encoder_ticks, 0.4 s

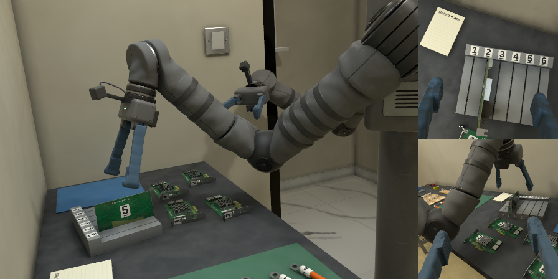R joints 23 29 -23 119 -104 76 -64, 441 1 191, 4 98 -20, 100 -4 -3, 110. L joints 44 -15 21 103 18 -156 -102, 567 370 127, 17 35 -92, 81 -59 -7, 124. Camera 74 974 376, 41 -88 -24, -91 -40 -8
2308,2381,1792,3399,864,2912,1325,110,2554,1879,2287,3219,2248,270,888,124

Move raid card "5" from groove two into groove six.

2420,2325,1651,3365,606,2952,1621,103,2554,1879,2288,3219,2248,270,888,124
